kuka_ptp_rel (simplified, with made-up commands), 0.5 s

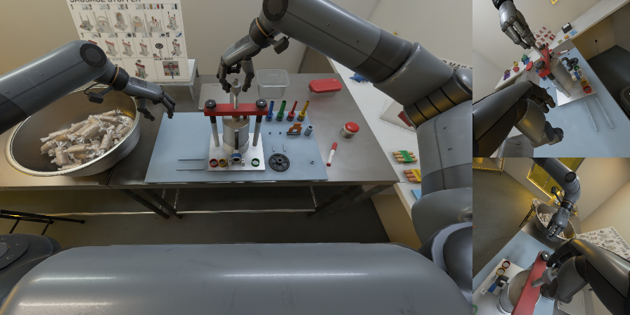R joints 73 50 -53 99 101 -70 -22, 569 -4 329, 1 -1 -100, 11 99 -1, 34, tips 17 21 124, 26 72 125, 6 72 125, -13 40 66. L joints 43 80 -40 106 111 -63 -43, 549 257 233, 0 0 -100, -31 95 0, 42, tips 17 -17 123, 26 -77 124, 6 -76 124, -13 -41 66. Torso joints 773. Base. Head 0 58. Camera 119 0 653, 52 0 -85, -1 -100 0

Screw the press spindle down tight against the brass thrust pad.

R: PTP_REL {A1 5.63, A2 -13.33, A3 2.03, A4 -22.81, A5 11.94, A6 -23.83, A7 -40.91}
R: GRIP(9.1)
R: SET_thumb({thumb_x 0.3, thumb_y 5.8, thumb_z -0.8})
R: SET_index({index_x -0.8, index_y -5.6, index_z 0.1})
R: SET_middle({middle_x 0.0, middle_y -4.6, middle_z -0.7})
L: PTP_REL {A1 -0.08, A2 0.02, A3 -0.06, A4 0.20, A5 -0.14, A6 0.18, A7 0.11}
L: GRIP(42.1)
SET_torso({t1 1.3})
